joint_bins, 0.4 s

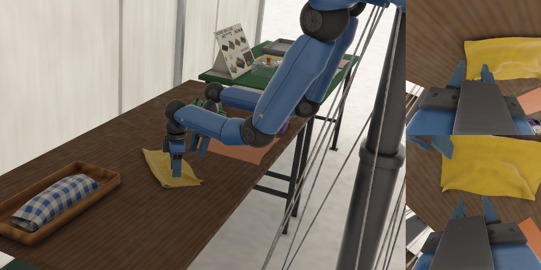R joints -11 6 90 12 -86 -49, 496 -85 879, 13 24 -96, 87 -49 0, 41. L joints -18 17 73 4 -89 51, 513 54 858, -1 -8 -100, 54 -84 6, 40. Torso joints 790. Base. Camera -92 1401 1632, 33 -86 -40, -92 -39 7

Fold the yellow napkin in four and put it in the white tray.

101 124 125 114 144 184 111 145 160 71 150 128 144 100 128 128 128 128
